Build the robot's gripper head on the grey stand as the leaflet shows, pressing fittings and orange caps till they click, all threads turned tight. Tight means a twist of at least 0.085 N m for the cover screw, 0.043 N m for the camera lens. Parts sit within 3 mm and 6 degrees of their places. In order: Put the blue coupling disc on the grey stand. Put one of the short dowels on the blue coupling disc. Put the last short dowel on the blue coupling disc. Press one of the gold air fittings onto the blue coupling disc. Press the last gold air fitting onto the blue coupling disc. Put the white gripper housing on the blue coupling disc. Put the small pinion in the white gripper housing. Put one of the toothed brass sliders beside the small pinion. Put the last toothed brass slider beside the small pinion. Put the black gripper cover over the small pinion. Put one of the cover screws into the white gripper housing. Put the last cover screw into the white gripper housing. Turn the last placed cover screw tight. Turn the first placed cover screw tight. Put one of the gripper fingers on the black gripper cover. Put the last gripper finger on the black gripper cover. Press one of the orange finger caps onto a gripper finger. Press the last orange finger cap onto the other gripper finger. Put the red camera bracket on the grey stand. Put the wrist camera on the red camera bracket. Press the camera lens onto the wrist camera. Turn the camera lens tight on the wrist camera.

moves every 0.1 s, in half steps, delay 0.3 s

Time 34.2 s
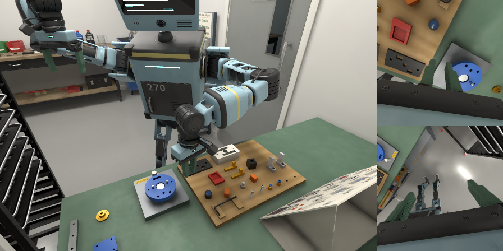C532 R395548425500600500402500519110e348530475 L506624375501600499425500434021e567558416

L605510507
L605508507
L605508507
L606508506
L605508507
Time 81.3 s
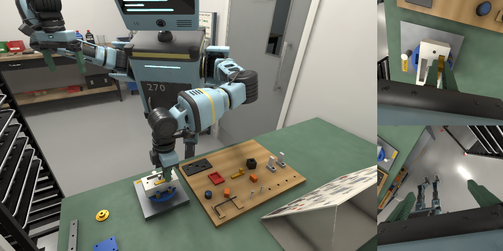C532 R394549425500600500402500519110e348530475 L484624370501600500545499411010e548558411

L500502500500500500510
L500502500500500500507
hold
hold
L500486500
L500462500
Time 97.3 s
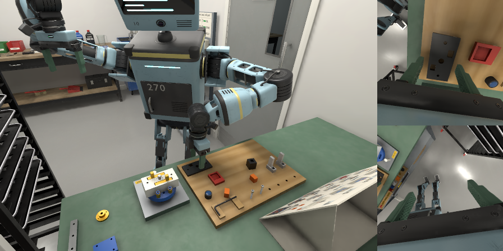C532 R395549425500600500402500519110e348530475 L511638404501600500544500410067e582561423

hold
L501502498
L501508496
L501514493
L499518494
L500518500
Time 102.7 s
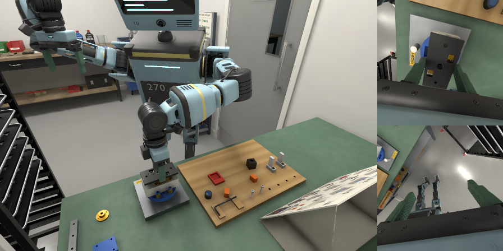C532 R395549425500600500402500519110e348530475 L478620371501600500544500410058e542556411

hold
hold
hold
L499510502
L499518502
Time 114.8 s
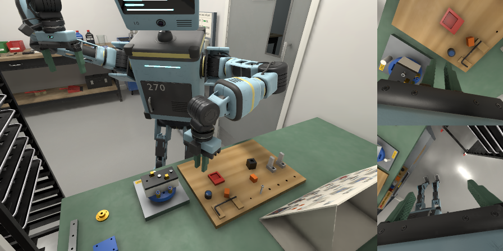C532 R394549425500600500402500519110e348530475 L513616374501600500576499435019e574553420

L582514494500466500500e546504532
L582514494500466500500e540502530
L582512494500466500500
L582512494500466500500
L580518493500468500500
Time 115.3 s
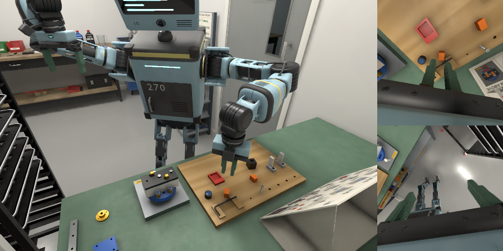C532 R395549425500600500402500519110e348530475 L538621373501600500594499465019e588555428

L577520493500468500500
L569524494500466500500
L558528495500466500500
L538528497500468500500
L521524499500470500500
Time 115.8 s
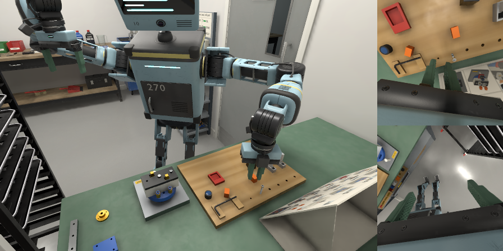C532 R395549425500600500402500519110e348530475 L558624372500600500600500493019e597558436

L508516499501480498500
hold
L500500500500500500500
hold
L499500502
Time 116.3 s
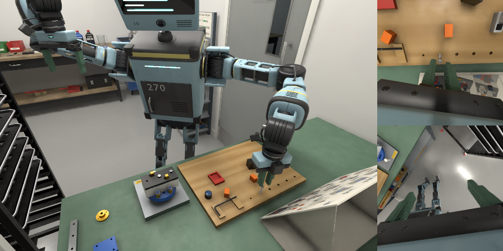C532 R395549425500600500402500519110e348530475 L567631371500600501598499522019e599561439

L499506502
L499514502
L499518502
L500516500
L502512501
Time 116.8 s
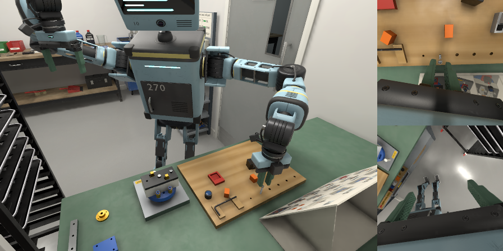C532 R395549425500600500402500519110e348530475 L567631371500600501598500521019e599561439

L500508500
Le498494499
hold
hold
hold
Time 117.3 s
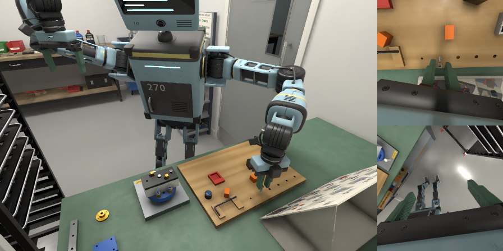C532 R395549425500600500402500519110e348530475 L567635372500600501598500521019e599563438

L502500501500500500481
hold
L500500500
hold
L500498500
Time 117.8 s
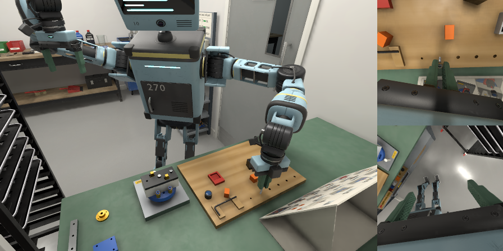C532 R395549425500600500402500519110e348530475 L567635372500600501598500521010e599562438

L500492500
L500484500
L500474500
L500470500
L500474500
L500484500
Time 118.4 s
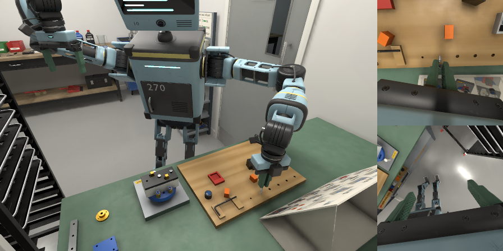C532 R395549425500600500402500519110e348530475 L567633372500600501598500521008e599561439

hold
L500498500
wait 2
L483480499500490500500
L463462498500478500500
L433456497500474500500
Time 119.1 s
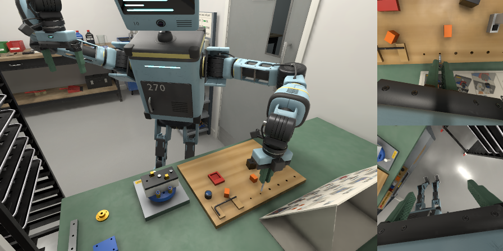C532 R394549425500600500402500519110e348530475 L567628372500600501598500521008e600560439

L407460497500474500500
L393466496500476500500e453474460
L393472496502476501500
L393476496500476500500
L392478497500474500500
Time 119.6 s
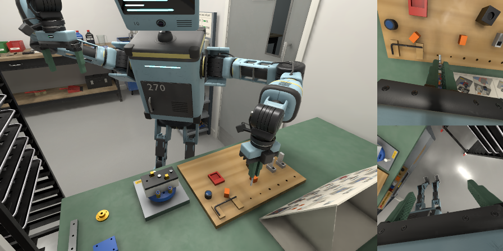C532 R395549425500600500402500519110e348530475 L554619371500600500592500538008e595557435

L393476496500474500500
L393474496500476500500
L392476497500476500500e422480466
L393478496499474502500e415478468
L393476496499474502500
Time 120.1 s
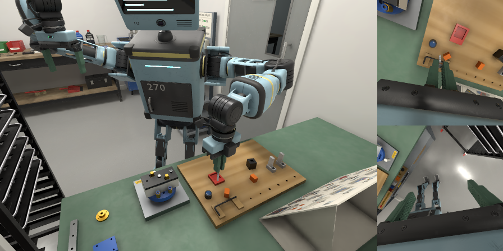C532 R395549425500600500402500519110e348530475 L524612369501600500581499559008e578551423

L393476496500476500500
L393480496500476500500
L393482496500478500500
L396490496500486500500
L407504497
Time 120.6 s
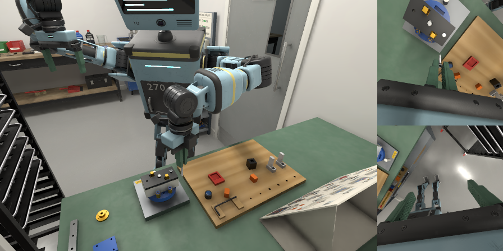C532 R395549425500600500402500519110e348530475 L494605368501600500564499577008e555547414

L440524498499500502500
L473534499
L493524499
L500508500
hold
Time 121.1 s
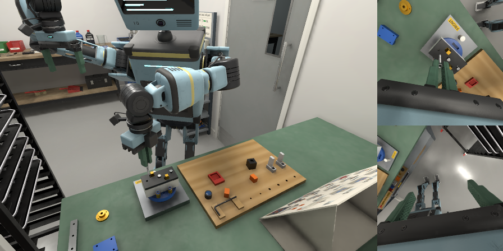C532 R394549425500600500402500519110e348530475 L469605367501600501555499583008e530548412

hold
L498504499
L498508499501500498500
L500510500
L500508500
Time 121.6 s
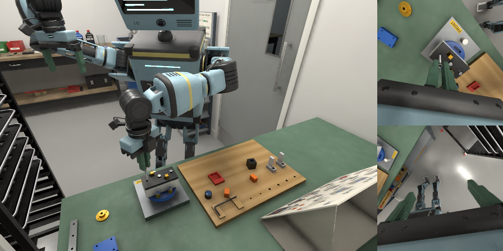C532 R394549425500600500402500519110e348530475 L468608367501600500555500583008e530550412

L500508500
L500508500
L500510500
L500510500
L500510500
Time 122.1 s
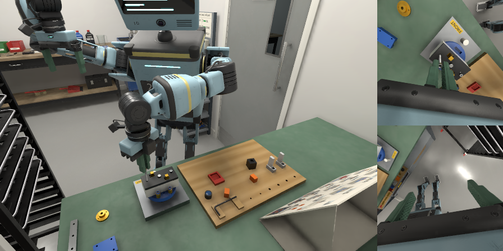C532 R394549425500600500402500519110e348530475 L468611366501600501555499583008e529551412

L501510498
L501508498
L500506500
hold
hold
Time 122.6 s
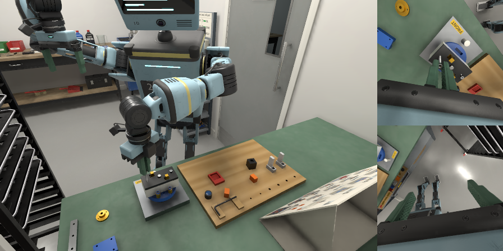C532 R394549425500600500402500519110e348530475 L468613366501600501555499583008e529552411

hold
L500510500
L500518500
L500522500
L500522500
L500522500
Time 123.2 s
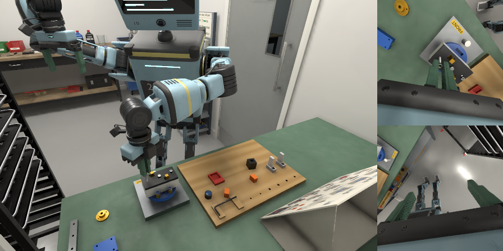C532 R394549425500600500402500519110e348530475 L468615366501600501555499583008e529553411

L500520500
L500516500
L500512500
L500506500
hold
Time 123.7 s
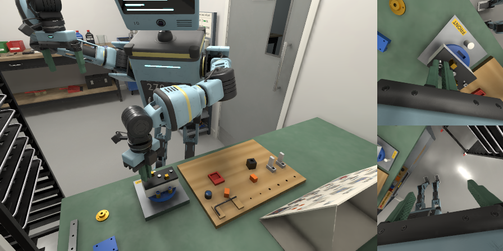C532 R394549425500600500402500519110e348530475 L468620366501600501555499583008e529556411

hold
L500504500500542500500
L500504500500584500500
L500504500500600500500
L500504500502602501500
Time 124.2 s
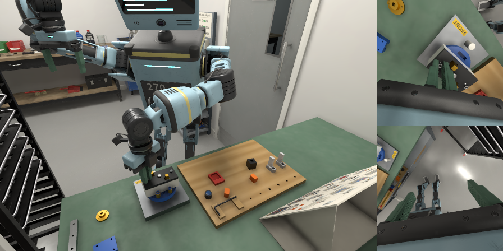C532 R395549425500600500402500519110e348530475 L468622366501600501555499583008e529557411

L500504500502602501500
L500504500500602500500
L500502500500602500500
L500502500500602500500
L500502500502602501500
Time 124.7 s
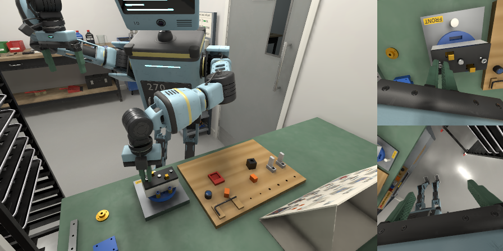C532 R395549425500600500402500519110e348530475 L468622366501600501600499500008e529559411

L500502500502602501500
L500502500500600500500e500498500
L500502500500602500500
L500502500502602501500
L500502500502602501500
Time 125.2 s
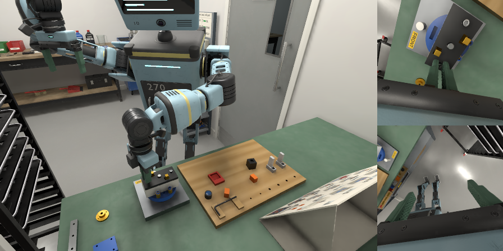C532 R394549425500600500402500519110e348530475 L468622366501600501558500418008e529560411

L499502502500600500500
L499502502500600500500
L499502502502602501500
L499502502502602501500
L499502502502602501500
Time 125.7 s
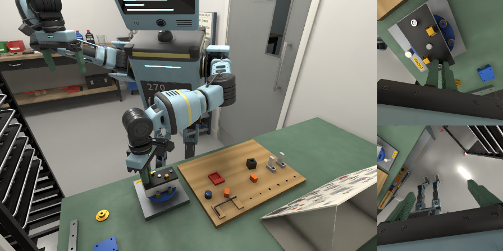C532 R395549425500600500402500519110e348530475 L468622366502600500466501406008e529561411

L499502502502600501500
L499502502500602500500
L499502502500602500500
L499502502502600501500
L499502502502594501510
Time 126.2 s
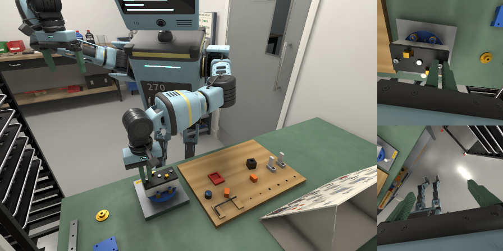C532 R395549425500600500402500519110e348530475 L468622366501600501403501474008e530562411

L500502503500558500505
L502502501500512500500
L501498498500458500500
L500498500500412500500e497490500
L499500502500394500500
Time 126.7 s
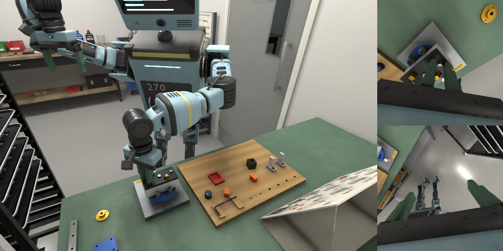C532 R394549425500600500402500519110e348530475 L468623367501600501411501545013e530563411

L500500500500390500500
L500502500501390498500
L500500500500390500500
L500498500500390500500
L501500498500392500500
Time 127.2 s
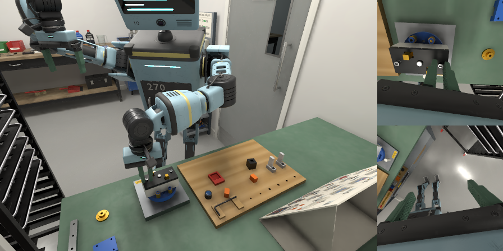C532 R394549425500600500402500519110e348530475 L468623367501600501407501462013e530561411

L500500500500392500500
L500500500500390500500
L500500500500390500500e498490499
L500500500498390499500
L500500500498390499500
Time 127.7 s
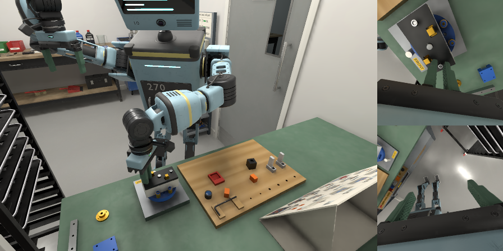C532 R395549425500600500402500519110e348530475 L468622366501600501475501403013e530561411

L500500500500390500500
L500500500500390500500
L500500500500392500500
L500500500500392500500
L500500500501390498500
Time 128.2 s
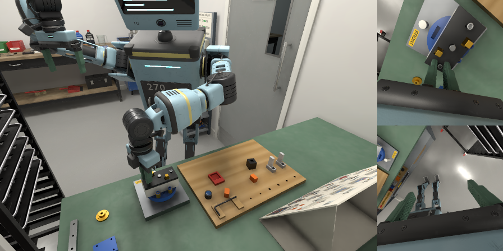C532 R394549425500600500402500519110e348530475 L468623366501600501579500438013e530559411

L500500500501390498500
L500502500500390500500
L500500500500390500500e500488500
L500500500500398500500
L500500500498436499500
